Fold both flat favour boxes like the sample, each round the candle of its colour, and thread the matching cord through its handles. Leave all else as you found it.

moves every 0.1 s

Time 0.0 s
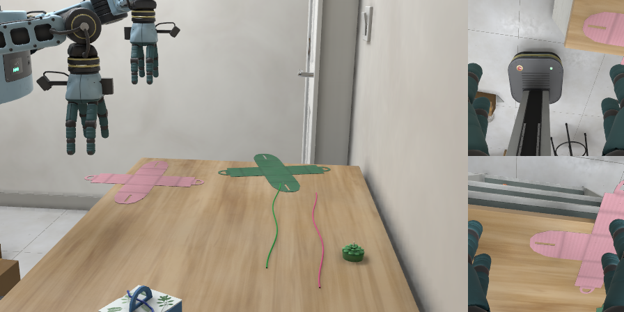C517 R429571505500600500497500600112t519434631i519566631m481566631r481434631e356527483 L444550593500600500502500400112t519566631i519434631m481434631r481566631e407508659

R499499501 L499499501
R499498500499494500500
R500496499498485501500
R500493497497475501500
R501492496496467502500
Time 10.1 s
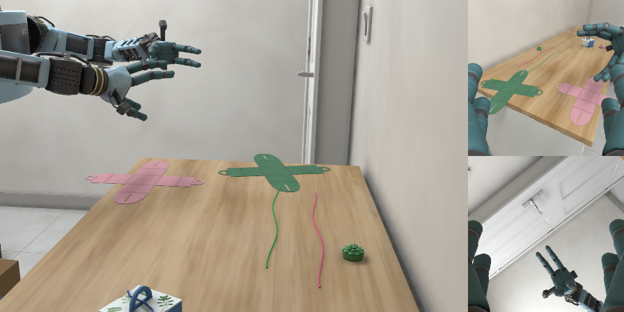C517 R452554555566525570446581522112t519434631i519566631m481566631r481434631e349523482 L460542617539507408408500460112t519566631i519434631m481434631r481566631e384546721

R473519518485478518500e514503501 Le500501500
R474523505487487529500e512503501
R474525494488498539500
R474523485489508544500
R475520478489517546500e506500501
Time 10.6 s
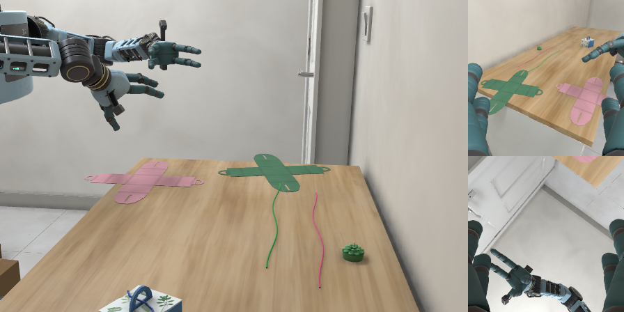C517 R441564558536558573416554499112t519434631i519566631m481566631r481434631e353523483 L460542617539507408408500460112t519566631i519434631m481434631r481566631e384546721

R476517473488523545500e503499500
R477514469486528542500e503502500
R479511467485532538500e502500500
R481508465484534534500e504498501
R482504465483536530500e504496501
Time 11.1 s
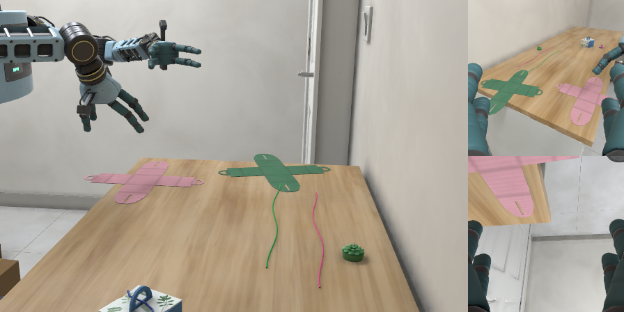C517 R432571545517585549405501531112t519434631i519566631m481566631r481434631e355524483 L460542617539507408408500460112t519566631i519434631m481434631r481566631e384546721

R484502465483536526500e504495501
R486499466482536522500e504492501
R488497467483535518500e503491501
R489495470484533514500e503493501
R491494472485530511500e504495501
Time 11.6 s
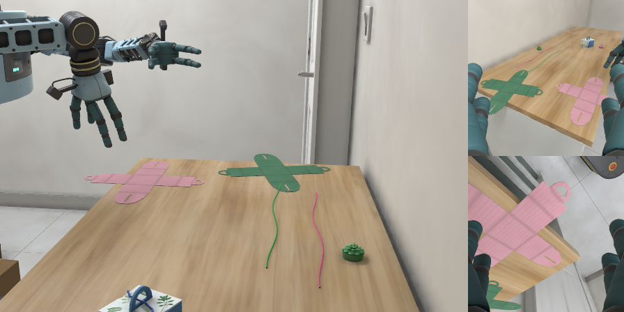C517 R427572530506598521435488575112t519434631i519566631m481566631r481434631e355524483 L460542617539507408408500460112t519566631i519434631m481434631r481566631e384547721

R492494476486527508500
R493494479488524506500
R494494483490520505500
R495494487492516503500
R496495491494512502500
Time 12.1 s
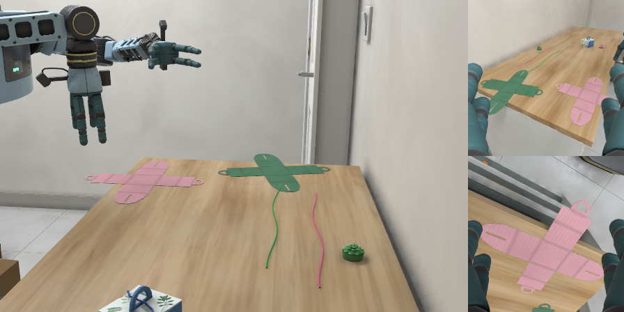C517 R424569520501600504465497593112t519434631i519566631m481566631r481434631e356522483 L460542617539507408408500460112t519566631i519434631m481434631r481566631e384546721

R497497494496508501500
R497498497
hold
hold
hold
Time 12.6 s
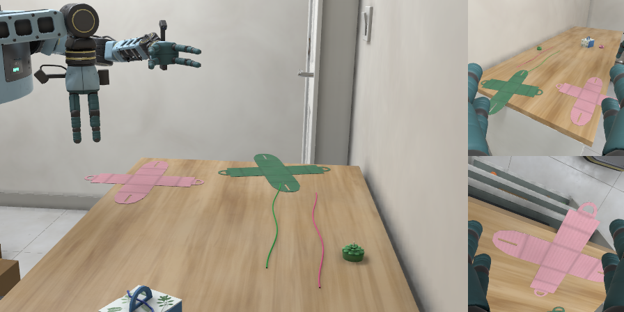C517 R424569519500600500471500596112t519434631i519566631m481566631r481434631e356522483 L460542617539507408408500460112t519566631i519434631m481434631r481566631e384546721

R499502501t500504500i500495500m500495500r500505500 L495508509504499501500t500495500i500505500m500505500r500495500
R499505501t500512500i500488500m500488500r500512500 L491517518509499504500t500488500i500512500m500512500r500488500
R499509501t500512500i500488500m500488500 L486526528514498506500t500488500i500512500m500512500r500488500
R498510501t500511500i500489500m500489500r500511500 L483531534517498508500t500489500i500511500m500511500r500489500
R499511501t500511500i500489500m500489500r500511500 L482534537519498509500t500489500i500511500m500511500r500489500
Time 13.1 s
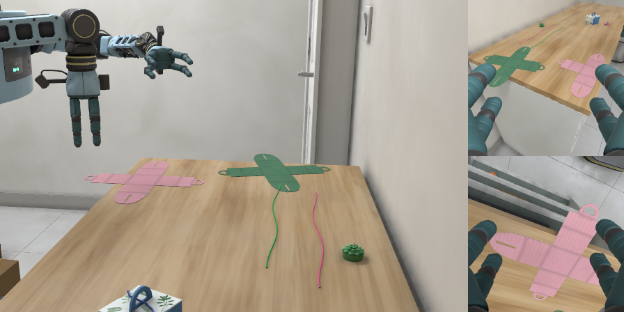C517 R424571519500600500471500596090t519447631i519553631m481553631r481446631e356523483 L457549624541521411409500459090t519553631i519446631m481446631r481554631e379542726

R499511501t500511495i500489497m500489497r500511497 L481535537520498510500t500489500i500511500m500511500r500489500
R499512501t500511490i500489492m500489492r500511493 L482536537520498510500t500489500i500511500m500511500r500489500
R499512500t500517482i500486485m500486485r500514485 L482536536520498509500t500489500i500511500m500511500r500489500
R499510500t500513487i500486485m500486485r500514485 L484532533518498508500t500489500i500511500m500511500r500489500
R499508500t500504500i500489498m500489498r500511498 L487526527514499507500t500488500i500511500m500511500r500489500
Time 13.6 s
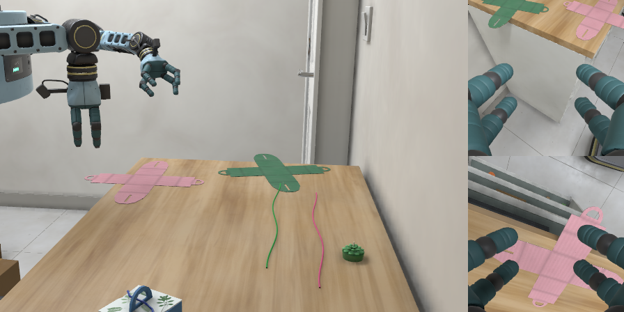C517 R424577519500600500471500596045t519471615i519532618m481532618r481468618e356524483 L449566641539551423411500455053t519533631i519464632m481464632r481536632e370536732

Rt500501498i500497496m500497496r500503496 L491516517509499505500t500489500i500512500m500512500r500488500
R499502501t500503497i500496498m500496498r500504498 Lt500494500i500511500m500511500r500489500
Rt500513492i500483491m500483491r500517491 Lt500496500i500506500m500506500r500494500
Rt500500499i500501498m500501498r500500498 Lt500496499i500504499m500504499r500496499
Rt500506496i500491494m500491494r500509494 Lt500499499
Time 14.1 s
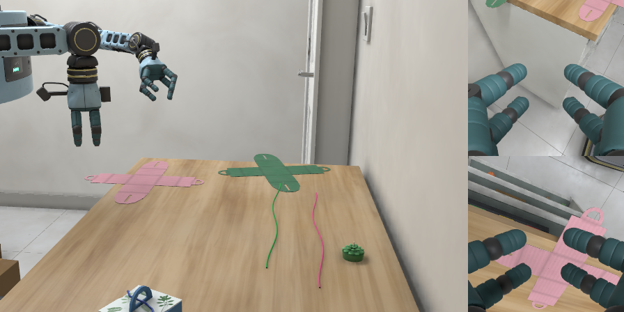C517 R424578519500600500471500596031t519476613i519523614m481523614r481477614e356524483 L448569644537557427411500455032t519523631i519475631m481475631r481525631e368535733

Rt500501497i500501495m500501495r500499495
Rt500496500i500505499m500505499r500495499 Lt500501500
hold
R499500499
hold
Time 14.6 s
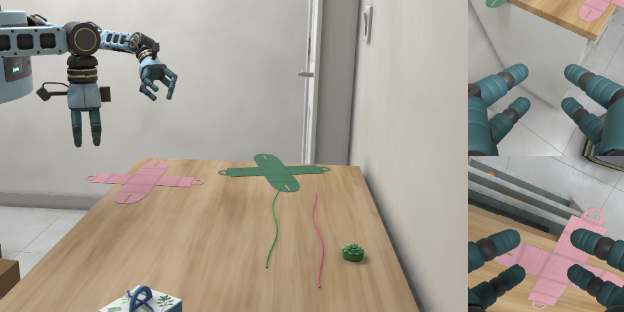C517 R424578519500600500471500596039t519472612i519527612m481527612r481473613e356524483 L448569644537557427411500455032t519524631i519476631m481476631r481524631e368535733

hold
Rr500499500
L499500500
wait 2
B501498500
B502493499
B505486497
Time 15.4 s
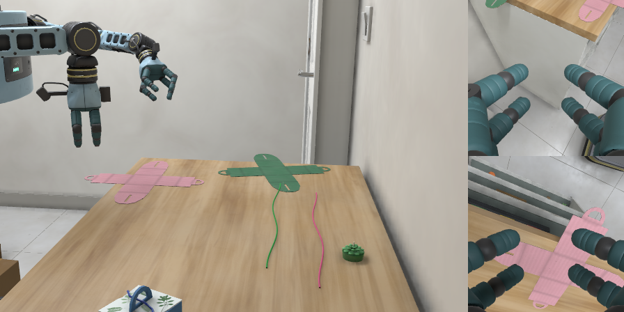C517 R424577518500600500471500596040t519472612i519528612m481528612r481472613e356524482 L448569643537557426411500455032t519524631i519476631m481476631r481524631e368535731

B508477496
B511469495
B513462494
B515456492
L499499499 B517450492
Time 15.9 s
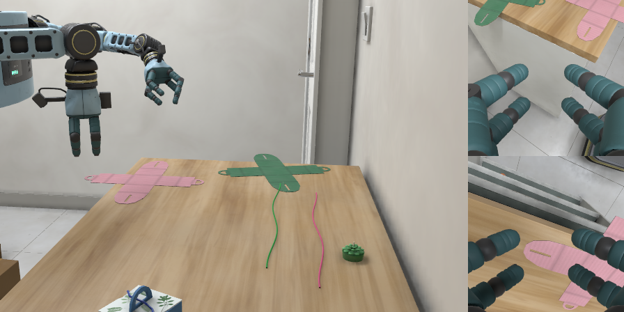C517 R428578499500600500473500596040t519472612i519528612m481528612r481472613e360524465 L455569623535557426410500457032t519524631i519476631m481476631r481524631e377535714

B519445491
B520441490
B521437489
B522434489
B523432489
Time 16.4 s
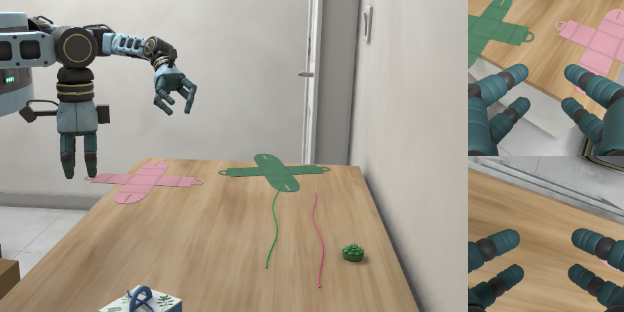C517 R436578464500600500477500597040t519472612i519528612m481528612r481472613e366524432 L467569587533557424408500460032t519524631i519476631m481476631r481524631e392535680

B523431488
B523431488
B523432489
B523433489
B522436489
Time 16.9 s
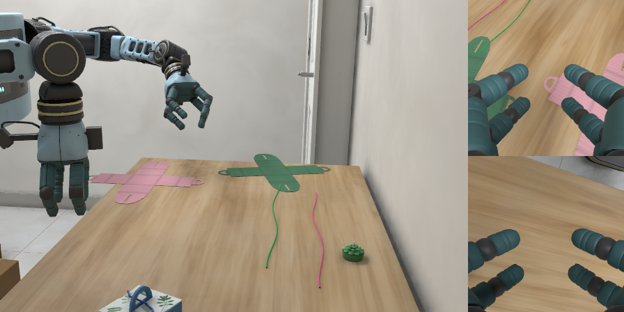C517 R441578427500600500481500598040t519472612i519528612m481528612r481472613e371524394 L477569549530557423407500464032t519524631i519476631m481476631r481524631e408535641

B520440490
B519445491
B517450492
B515456492
B513462493
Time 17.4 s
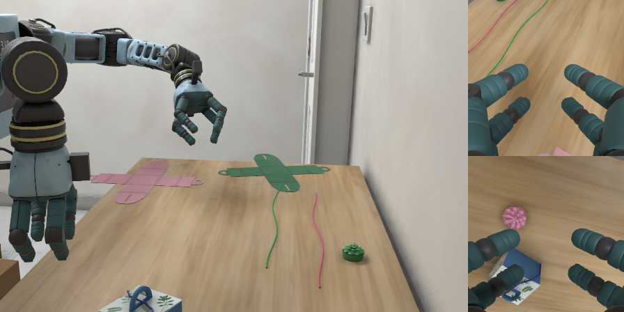C517 R446578391500600500484500599040t519472612i519528612m481528612r481472613e374524365 L486569511527557422406500467032t519524631i519476631m481476631r481524631e419535610

B511469495
B508477497
B505485498
B502492498
hold
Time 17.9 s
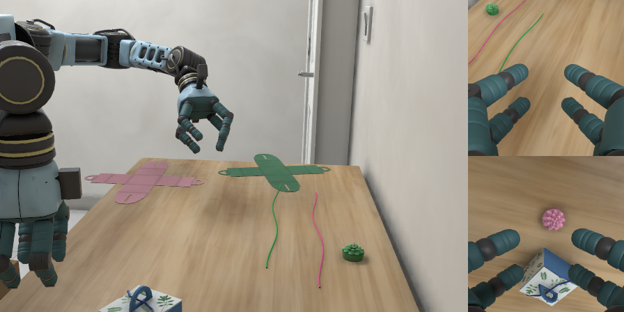C517 R447578378500600500486500599040t519472612i519528612m481528612r481472613e374524353 L489569498526557422405500468032t519524631i519476631m481476631r481524631e423535598

hold
hold
hold
hold
hold
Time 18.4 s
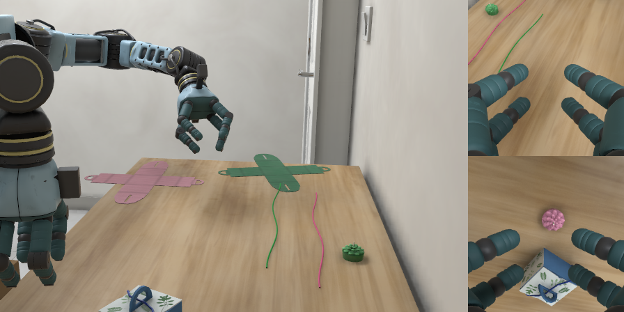C517 R447578378500600500486500599040t519472612i519528612m481528612r481472613e374524353 L489569498526557422405500468032t519524631i519476631m481476631r481524631e423535598

hold
hold
hold
R498500498500501500500
R496502495500502500500
R493504491500503500500
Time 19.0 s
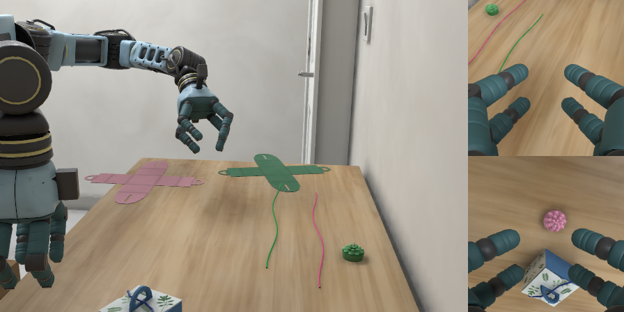C517 R446578377500600500487500599040t519472612i519528612m481528612r481472613e374525353 L489569498526557422405500468032t519524631i519476631m481476631r481524631e423535598

R492507491500504500500
R493510495
R497511501e500505501
R502511508500499501500
R506509514500497500500
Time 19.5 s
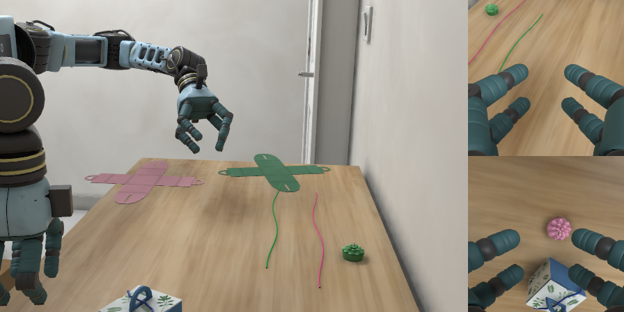C517 R445582377500600500489500599040t519472612i519528612m481528612r481472613e372530353 L489569498526557422405500468032t519524631i519476631m481476631r481524631e423535598

R508506516500496500500e519432508
R507503514500496499500e516447507
R503499507e509463506
R500499503e503491502
Re502496501
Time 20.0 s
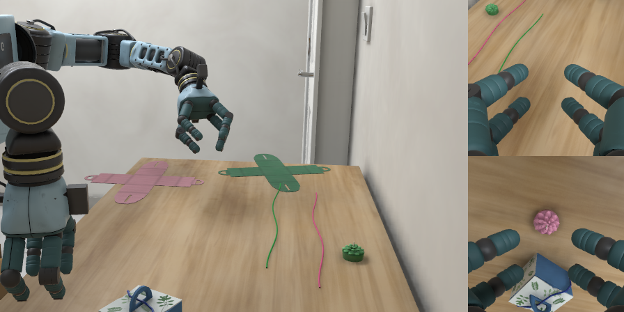C517 R448583381500600500485500599040t519472612i519528612m481528612r481472613e377514355 L489569498526557422405500468032t519524631i519476631m481476631r481524631e423535598

R499500500500500500500e503498501
Re501500500
Re501505499
Re501506499
R499499500e500504499
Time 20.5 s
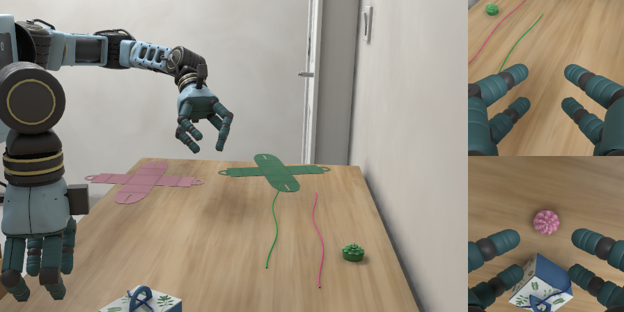C517 R448584381500600500485500599040t519472612i519528612m481528612r481472613e377515354 L489569498526557422405500468032t519524631i519476631m481476631r481524631e423535598

Re501501500
Re501500500
hold
hold
R499512500
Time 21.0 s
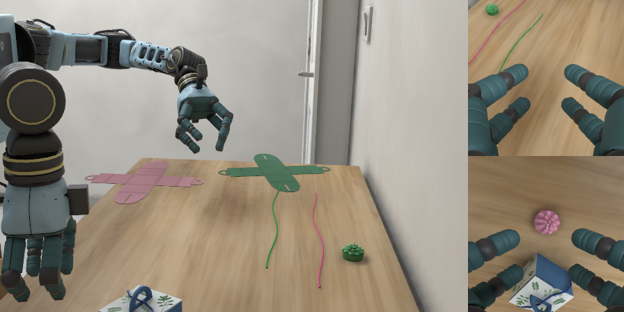C517 R448584381500600500485500599040t519472612i519528612m481528612r481472613e377516354 L489569498526557422405500468032t519524631i519476631m481476631r481524631e423535598

R499525501
R498536501
R499538501
R499533500
R499526501
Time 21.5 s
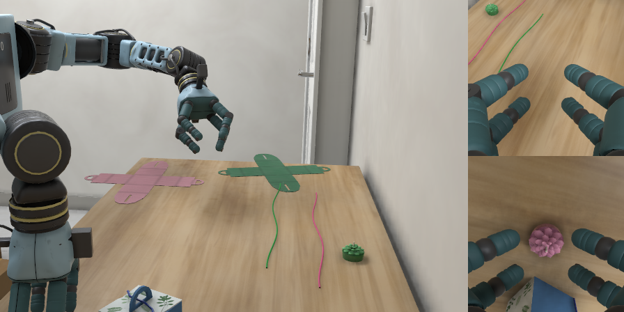C517 R448598381499600500485500599040t519472612i519528612m481528612r481472613e381515355 L489569498526557422405500468032t519524631i519476631m481476631r481524631e423535598

R499516500
hold
hold
hold
hold
R499501501
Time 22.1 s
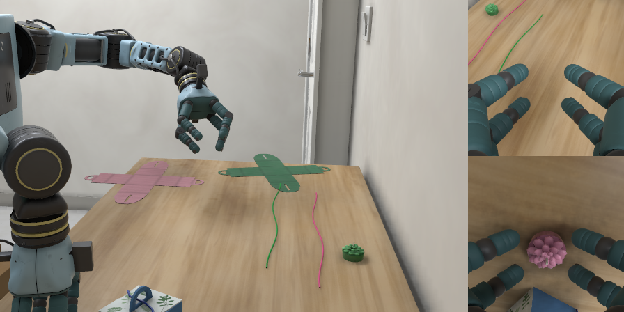C517 R448601381500600500485500599040t519472612i519528612m481528612r481472613e383515355 L489569498526557422405500468032t519524631i519476631m481476631r481524631e423535598

R499503501
R499505501
R499506500
R499506500
R498506500
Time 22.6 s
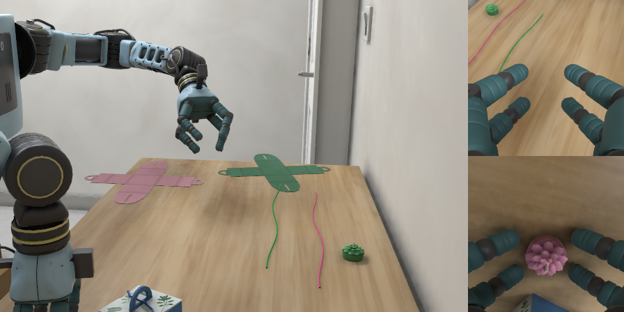C517 R448603381500600500485500599040t519472612i519528612m481528612r481472613e384514355 L489569498526557422405500468032t519524631i519476631m481476631r481524631e423535598

R499506500
R499499500
R499499500
hold
hold
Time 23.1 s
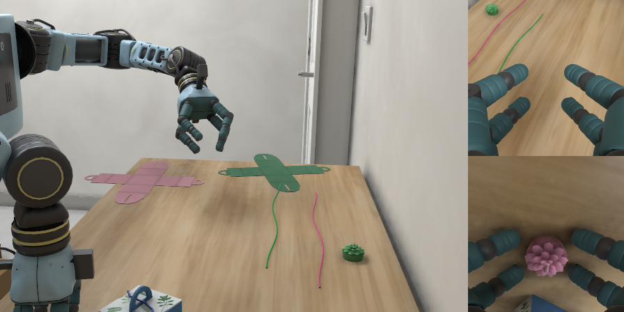C517 R448603381500600500485500599040t519472612i519528612m481528612r481472612e384514355 L489569498526557422405500468032t519524631i519476631m481476631r481524631e423535598

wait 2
Rt500503497i500497497m500497497r500503497
R499500500t500509497i500491497m500491497r500509497
R499501500t500510498i500491497m500491497r500509497
Rt500510499i500491498m500491498r500509498
R499501501i500494499m500494499r500506499
